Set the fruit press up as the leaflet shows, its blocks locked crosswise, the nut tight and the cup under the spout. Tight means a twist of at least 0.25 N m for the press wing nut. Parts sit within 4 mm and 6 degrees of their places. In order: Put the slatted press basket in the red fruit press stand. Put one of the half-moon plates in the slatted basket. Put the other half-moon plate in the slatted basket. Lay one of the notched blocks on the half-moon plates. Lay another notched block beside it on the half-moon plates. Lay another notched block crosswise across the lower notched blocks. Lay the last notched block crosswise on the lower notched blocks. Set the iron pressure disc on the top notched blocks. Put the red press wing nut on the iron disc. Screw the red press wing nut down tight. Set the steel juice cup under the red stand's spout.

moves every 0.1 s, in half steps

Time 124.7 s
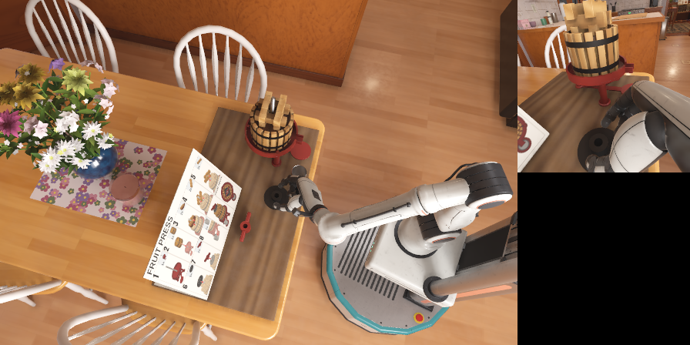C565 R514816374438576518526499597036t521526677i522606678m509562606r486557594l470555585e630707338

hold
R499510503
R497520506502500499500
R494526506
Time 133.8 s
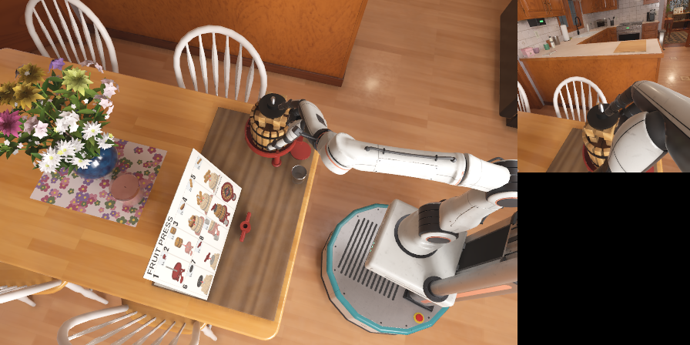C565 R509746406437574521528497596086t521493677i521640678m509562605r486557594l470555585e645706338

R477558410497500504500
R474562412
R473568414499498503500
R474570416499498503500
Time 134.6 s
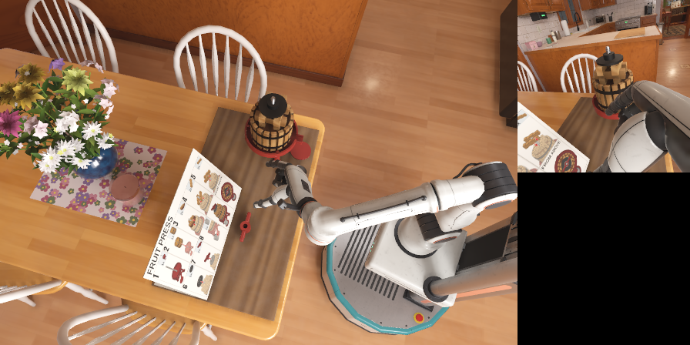C565 R498775369434572522530498595086t521493677i521640678m509562605r486557594l470555585e633707337

R474578430
R474582432498498501500
R472584438
R471586440498498501500
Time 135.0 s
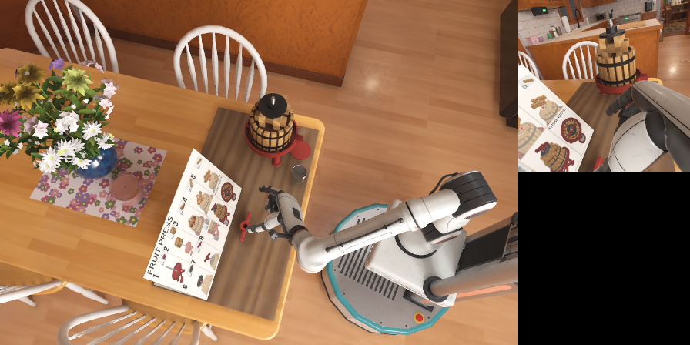C565 R492793354433571522530498595086t521493677i521640678m509562605r486557594l470555585e620709332

R474584448
R476582461
R480570477
R485552490
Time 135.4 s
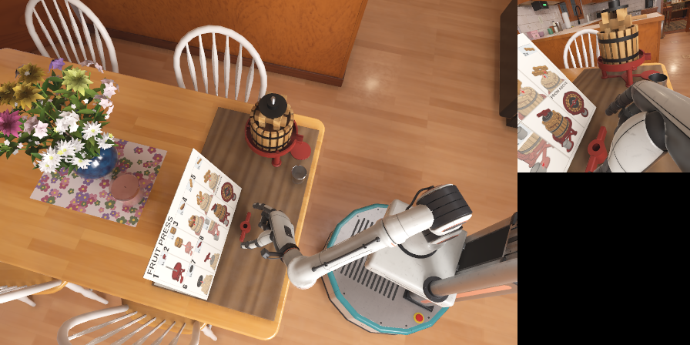C565 R486810345433571522530498595086t521493677i521640678m509562605r486557594l470555585e606715326

R492528498
R498510501
hold
R503498501500500500500
hold
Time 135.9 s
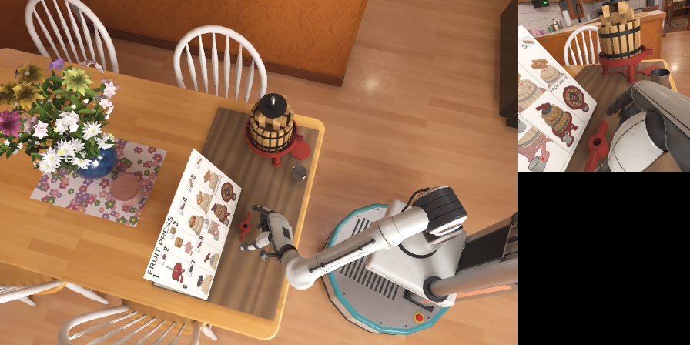C565 R485814345433571522530499595086t521493677i521640678m509562605r486557594l470555585e604716326

hold
R497510506
R490524510
R489532509
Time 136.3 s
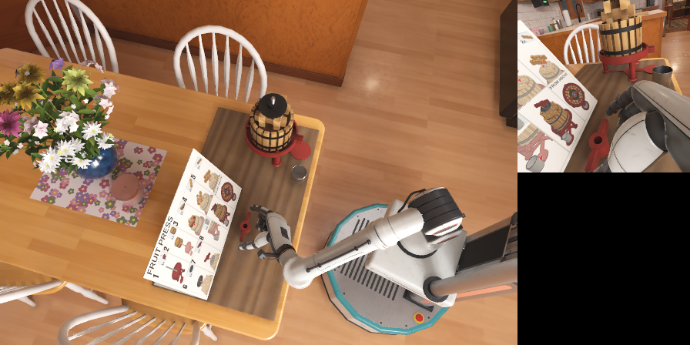C565 R484817346433571522530499596086t521493677i521640678m509562605r486557594l470555585e602717325

R491526505
R497516504
R501504502500498500500
R503498501
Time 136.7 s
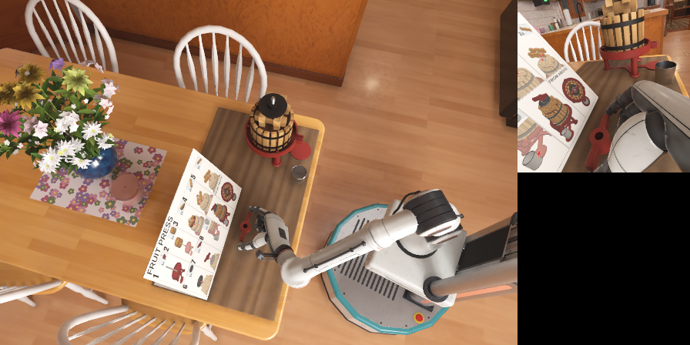C565 R482821346433571521529499596086t521493677i521640678m509562605r486557594l470555585e599719325

hold
hold
hold
R501498502
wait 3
Rt500506500i500496500
Rt500511500i500490500
Rt500512500i500490500
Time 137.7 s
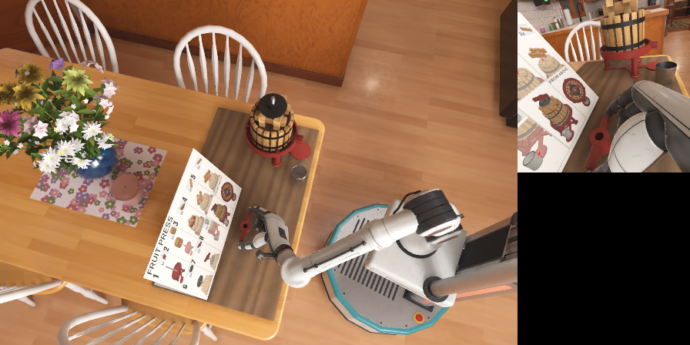C565 R482821346433571521529499596077t521499677i521634679m509562605r486557594l470555585e599719325

Rt500511500i500491499
R501496502t500505501i500496501r500500499
Rt501520501i502480502m500500496r500500496l501501497
Rt502536498i503464500l501501496
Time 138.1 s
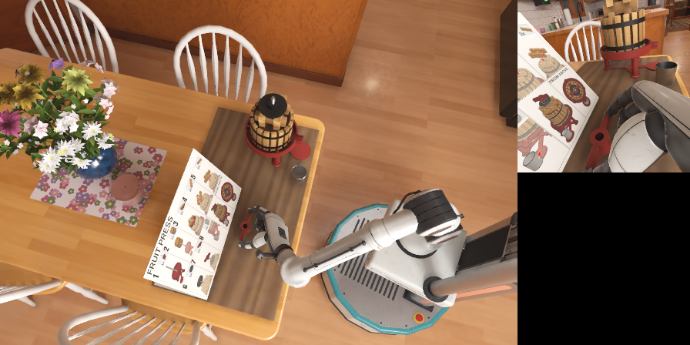C565 R482821347433571521529499596071t521504677i521631678m509562605r486557594l470555584e599719325

R503498501t503540497i503460498m500500495r500500496
R503488501t502541496i502459497m500500495r500500496l501501496
R504472503t502541496r500500496
R508448507501496502500t503541496m500500496r500501496l501501497
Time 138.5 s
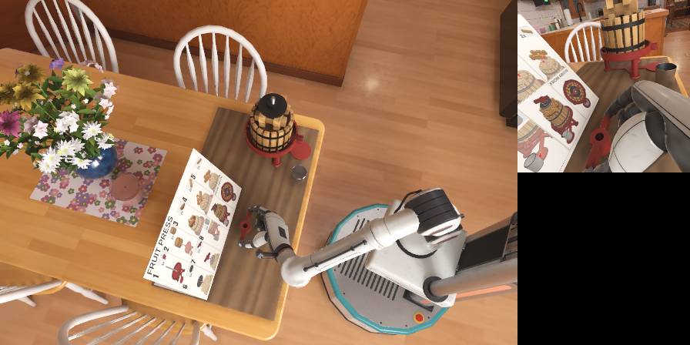C565 R482819347433571521529499596069t520506677i521630679m509562597r486557587l470557578e600718325

R517424514501494502500m500500496r500501496l500501497
R525410525500492500500
R529404532500492500500m500500496r500501496l500501497
R533400539500490500500m500501496l500501497
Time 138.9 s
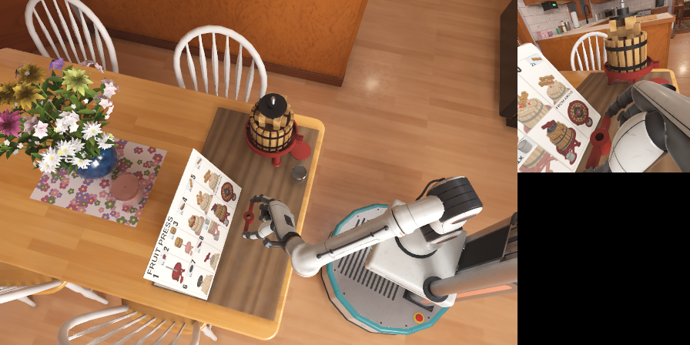C565 R487801351431571517523499597069t520506677i521630679m509562593r486558583l470558575e614711331

R533400543500490500500
R533402548500492500500m500502498r499502498l500501498
R533406550501492502500
R535410554501492502500
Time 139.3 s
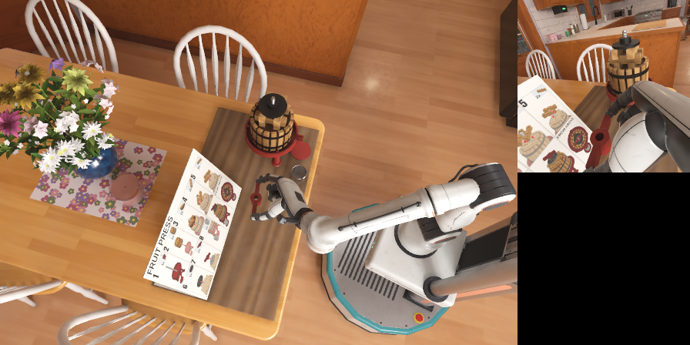C565 R493781361430571512515499599070t520506677i521630679m509564589r486560580l469560572e633707337

R535410558500494500500
R532410562502492499500
R532414565503492501500
R533416571501492502500
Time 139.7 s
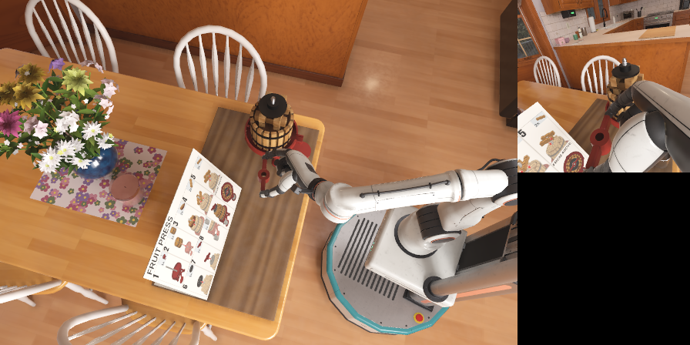C565 R500762374430571507508499600070t520506677i521630679m509564589r486560580l469560572e648707339

R532420574500492500500
R529422577500492500500
R528428578501492502500
R526430584503490501500
